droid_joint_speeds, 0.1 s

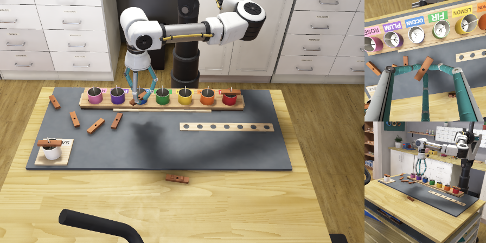R joints 74 37 98 108 -78 -95 -121, -13 -641 999, 0 -1 -100, 91 -42 0, 22, tips 0 -19 200, 13 9 199, -14 9 199. Torso joints 458. Base. Camera 334 -1473 1818, -15 67 -72, 97 26 3

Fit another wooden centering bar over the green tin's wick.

[0.11, -0.14, 0.00, 0.28, -0.04, 0.00, 0.54, 0.96, 0.000, 0.000, 0.000, 0.000, 0.000, 0.000, 0.000, 0.000, 0.000, 0.000, 0.000, 0.000, 0.00]
